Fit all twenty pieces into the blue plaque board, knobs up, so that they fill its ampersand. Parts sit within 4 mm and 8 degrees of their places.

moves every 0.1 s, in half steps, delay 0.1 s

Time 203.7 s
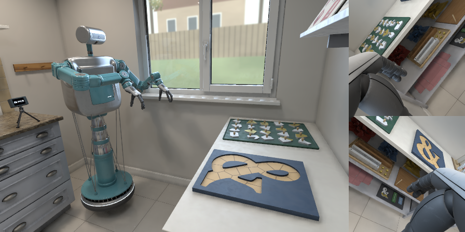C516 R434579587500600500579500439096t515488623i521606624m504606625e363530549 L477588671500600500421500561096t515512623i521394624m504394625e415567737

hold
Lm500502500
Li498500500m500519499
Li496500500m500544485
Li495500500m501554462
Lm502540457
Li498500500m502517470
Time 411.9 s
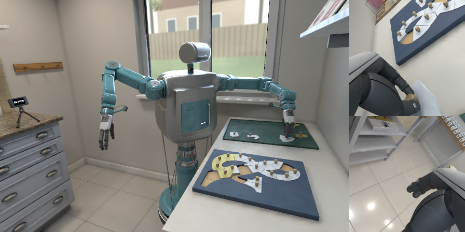C516 R413600487498600505494504400096t515488623i521606624m504606625e405517572 L649610508500600501518499598002t515465624i516441625m507456565e653553603

L477500453500462500500
L477500453498462501500
L477500453500462500500t502493498m500499499
L479498451499462498500
L479498451499462498500
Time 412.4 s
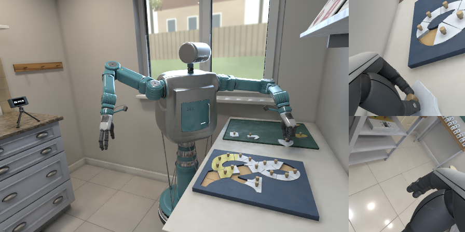C516 R413600487498600505494504400096t515488623i521606624m504606625e405517572 L643610496500600501483499599002t515465624i516441625m507456565e653556591

L477500453500462500500e489506437
L477500453500462500500
L477500453499462498500
L477500453499462498500
L477500453498462501500
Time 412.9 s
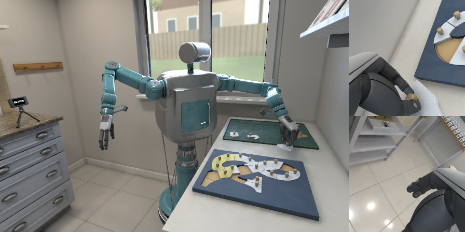C516 R413600487498600505494504400096t515488623i521606624m504606625e404517572 L637610483500600501450500587002t516465624i516441625m507455565e650559573

L477500453498464501500
L477500453500464500500
L476498451500464500500
L476500451500462500500
L477500453501462497500e447496430
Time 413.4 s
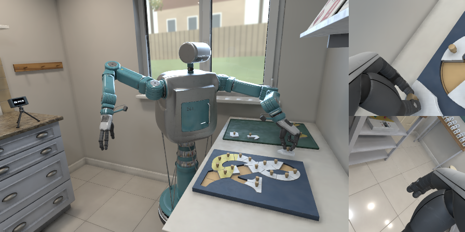C516 R413600487498600505494504400096t515488623i521606624m504606625e404517572 L631610470499600500423499564002t516465624i516440625m507455565e640561554

L477500453501464497500e441492431
L477500453500464500500
L479506456500466500500
L480512460499468498500
L484518470499476498500
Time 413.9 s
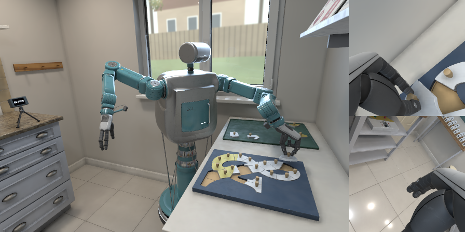C516 R413600487498600505494504400096t515488623i521606624m504606625e405517572 L625610457499600501406499535002t516465624i516440625m507455565e623560536

L491524480500484500500
L496522491500492500500
L499516496
L502510499
L500504500t500493498
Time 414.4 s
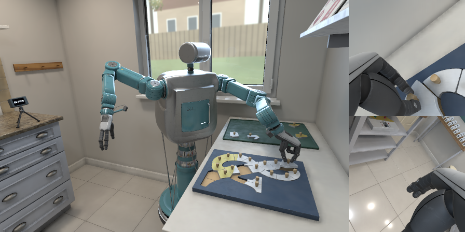C516 R413600487498600505494504400096t515488623i521606624m504606625e405517572 L622615452500600500402500522002t516465624i516440625m507455565e612562529

hold
hold
L503504501499502498500
L504508502499504498500
L504510502500504500500
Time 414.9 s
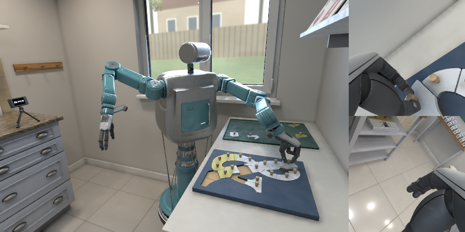C516 R413600487498600505494504400096t515488623i521606624m504606625e404517572 L622616452500600500403500522002t516465624i516440625m507455565e612562530

L501508502
L500508500
L499508498
L499510498
L500510500
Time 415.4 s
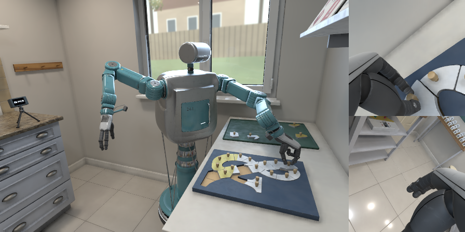C516 R413600487498600505494504400096t515488623i521606624m504606625e405517572 L623619452500600500403500524002t516465624i516440625m507455565e613564530

L500510500
L500508500
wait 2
Lt500495499i500504499
Lt500498500i500501500
Lt500501500i500499500
L500498500t500501500i500499500
L500492500t500502500i500498500
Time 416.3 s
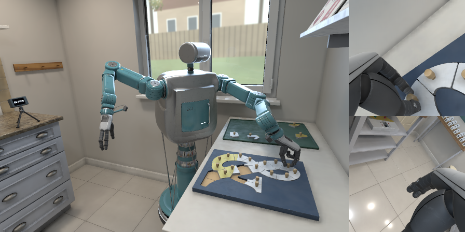C516 R413600487498600505494504400096t515488623i521606624m504606625e404517572 L623621452500600500403500524004t515465625i516439625m507455565e612565530

L500484500t500502500
L501474502
L502468503500502500500t500502500m500500502
L508466512500506500500t500502500m500501506
L516470523500512500500i499499500m500500505
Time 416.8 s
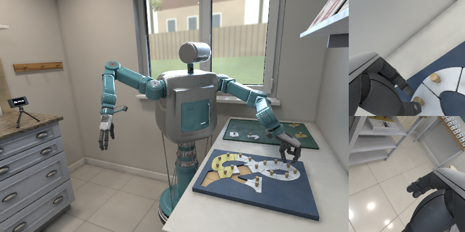C516 R413600487498600505494504400096t515488623i521606624m504606625e405517572 L623616452500600500403500525007t515468625i516438625m507455565e614563531

L532480539501522502500m499499504e573492550
L543492555501528502500m499500502e588494568
L551498567500534500500m500500502
L551500571500536500500m500500502
L551500571501538502500m500500502
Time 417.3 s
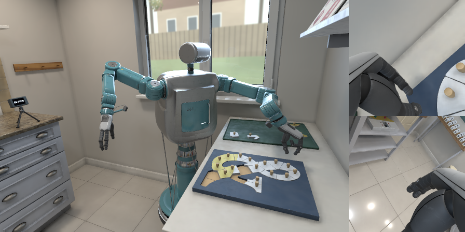C516 R413600487498600505494504400096t515488623i521606624m504606625e405517572 L632611464500600500411501545009t515469625i515436625m506456571e633561545

L553500570501538502500
L554500572501536502500
L554500572501536502500m500501501e544482603
L554500572500538500500
L553500570500538500500
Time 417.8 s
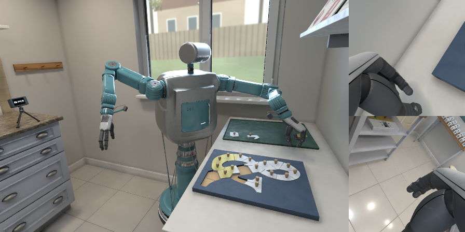C516 R413600487498600505494504400096t515488623i521606624m504606625e405517572 L646611484500600500431500573009t515469624i515436625m506456573e649559573

L551500571501536502500
L554500572501536502500
L554500572500538500500
L554500572500538500500
L554500572500538500500
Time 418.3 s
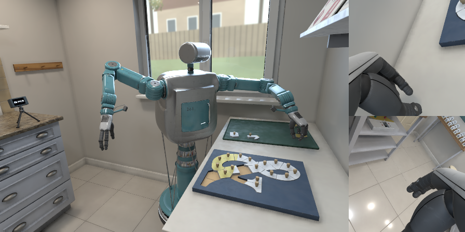C516 R413600487498600505494504400096t515488623i521606624m504606625e405517572 L661611503500600500460500592008t515469624i515436625m506457574e654555598

L553500570500538500500
L553502570500538500500
L554500572500538500500
L554500572501538502500
L551502571503538501500
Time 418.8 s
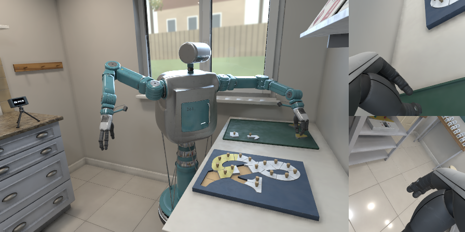C516 R413600487498600505494504400096t515488623i521606624m504606625e405517572 L675611523500600499494501600008t515469624i515436625m506457574e652551613

L550502570500538500500
L549504568500538500500
L545508559500534500500
L536510546502526499500
L522508529502516499500
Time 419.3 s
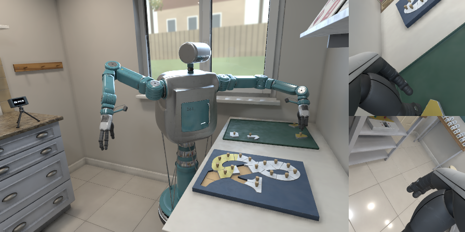C516 R413600487498600505494504400096t515488623i521606624m504606625e405517572 L689612541499600500527500596008t515469624i515436625m506457574e652551614

L511506516502508499500
L505504507500504500500
hold
hold
hold
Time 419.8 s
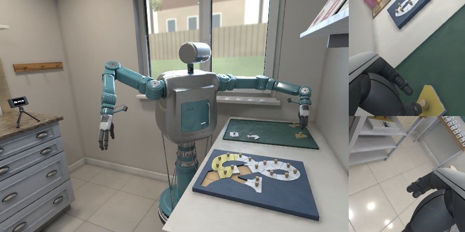C516 R413600487498600505494504400096t515488623i521606624m504606625e405517572 L692613545499600500535500594008t515469624i515436625m506457574e652552612

L497514499
L497528499
L499532498
L500530500
L500526500
